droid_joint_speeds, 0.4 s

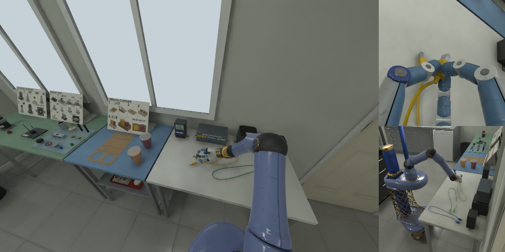R joints 7 54 12 96 -110 -51 125, 576 223 79, 10 83 -55, 99 -7 7, 6, tips 0 -10 146, 7 4 141, -11 11 146. Torso joints 541. Base. Camera 25 168 778, 77 16 -62, 20 -98 0

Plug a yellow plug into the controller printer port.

[0.02, -0.02, 0.03, 0.08, 0.35, 0.13, 0.38, 1.00, 0.000, 0.000, 0.000, 0.000, 0.000, 0.000, 0.000, 0.000, 0.000, 0.000, 0.000, 0.000, 0.000]
